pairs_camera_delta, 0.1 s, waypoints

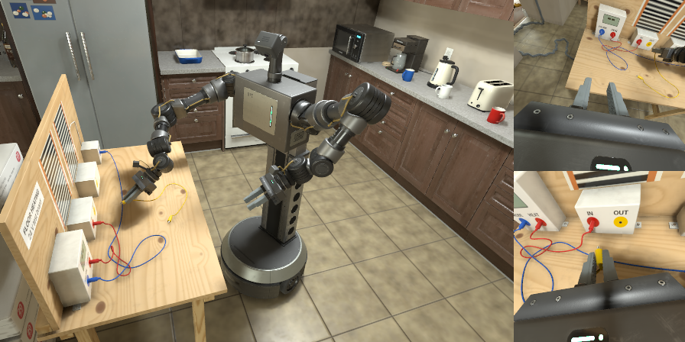R -538 118 1338, -68 72 -15, -63 -46 63, 13. L -26 110 1110, -84 54 4, -32 -54 78, 30. Base. Camera 976, 6 -83 -56

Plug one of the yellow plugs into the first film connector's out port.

R: position x=-36 y=+17 z=+12 rotation rx=-0.8 ry=+10.9 rz=+8.0 grip=-13 | L: position x=+0 y=+0 z=+0 rotation rx=+0.1 ry=-0.2 rz=-0.1 | base forward=+0 left=+0 turn_left=+0.1
